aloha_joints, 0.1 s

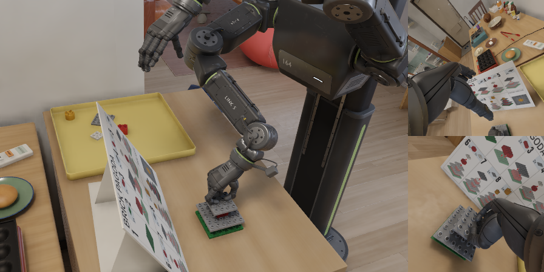R joints 83 -5 -112 83 50 -81 114, 492 104 66, -1 0 -100, 97 -24 -1, 7, tips 14 25 90, 15 52 91, 6 36 58, -8 34 51, -18 33 47. L joints 133 2 -115 75 -77 68 -111, 567 -62 411, 0 0 -100, -100 0 0, 81, tips 13 10 103, 18 -89 104, 3 -90 105, -11 -90 102, -24 -88 86. Torso joints 682. Base. Camera 1047 652 828, -53 -61 -58, -79 61 8
[2.313, 0.033, -2.012, 1.309, -1.350, 1.179, -1.931, 1.00, 0.013, 0.010, 0.103, 0.018, -0.089, 0.104, 0.003, -0.090, 0.105, -0.011, -0.090, 0.102, -0.024, -0.088, 0.086, 1.448, -0.092, -1.948, 1.454, 0.865, -1.418, 1.992, 0.08, 0.014, 0.025, 0.090, 0.015, 0.052, 0.091, 0.006, 0.036, 0.058, -0.008, 0.034, 0.051, -0.018, 0.033, 0.047, 0.682, 0.000, 0.000, 0.000]

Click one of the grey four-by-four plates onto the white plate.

[2.318, 0.035, -2.011, 1.316, -1.350, 1.180, -1.927, 1.00, 0.013, 0.010, 0.103, 0.018, -0.089, 0.104, 0.003, -0.090, 0.105, -0.011, -0.090, 0.102, -0.024, -0.088, 0.086, 1.477, -0.098, -1.965, 1.474, 0.878, -1.417, 2.018, 0.05, 0.015, 0.026, 0.090, 0.016, 0.051, 0.091, 0.006, 0.036, 0.057, -0.008, 0.035, 0.051, -0.017, 0.033, 0.048, 0.682, 0.000, 0.000, 0.000]
